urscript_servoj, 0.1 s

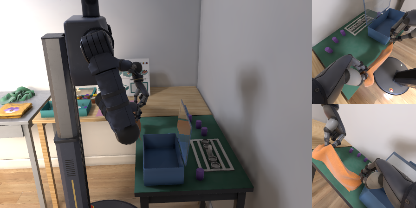R joints 16 19 -106 121 -47 -95 90, 220 51 152, 32 17 -93, 92 18 34, 0, tips 18 48 121, 25 57 127, 6 51 123, -11 43 56, -22 42 51. L joints -28 52 -4 126 64 -68 2, 248 241 149, -48 -16 -86, -78 54 33, 0, tips 16 -45 122, 25 -55 126, 6 -56 125, -10 -43 56, -22 -42 51. Torso joints 857. Base. Camera 102 -1249 765, 16 91 -38, 98 -18 -1
servoj([0.2867, 0.3274, -1.8560, 2.1117, -0.8207, -1.6524, 1.5712]) # right
rq_move(255) # right
set_thumb([0.018, 0.048, 0.121]) # right
set_index([0.025, 0.057, 0.127]) # right
set_middle([0.006, 0.051, 0.123]) # right
set_ring([-0.011, 0.043, 0.056]) # right
set_little([-0.022, 0.042, 0.051]) # right
servoj([-0.4804, 0.9110, -0.0690, 2.2067, 1.1187, -1.1806, 0.0297]) # left
rq_move(255) # left
set_thumb([0.016, -0.045, 0.122]) # left
set_index([0.025, -0.055, 0.126]) # left
set_middle([0.006, -0.056, 0.125]) # left
set_ring([-0.010, -0.043, 0.056]) # left
set_little([-0.022, -0.042, 0.051]) # left
set_torso([0.857])
set_base([0.000, 0.000, 0.0000])

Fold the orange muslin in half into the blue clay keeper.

servoj([0.2914, 0.4970, -1.9431, 2.1792, -0.9709, -1.6343, 1.6652]) # right
set_thumb([0.016, 0.053, 0.119]) # right
set_index([0.021, 0.045, 0.122]) # right
set_middle([0.006, 0.049, 0.121]) # right
set_ring([-0.010, 0.043, 0.056]) # right
servoj([-0.2652, 0.8087, -0.2994, 2.2198, 1.0203, -1.3549, 0.1917]) # left
set_thumb([0.016, -0.052, 0.120]) # left
set_index([0.022, -0.043, 0.122]) # left
set_middle([0.005, -0.048, 0.121]) # left
set_little([-0.021, -0.041, 0.051]) # left
set_base([0.000, 0.000, -0.0001])
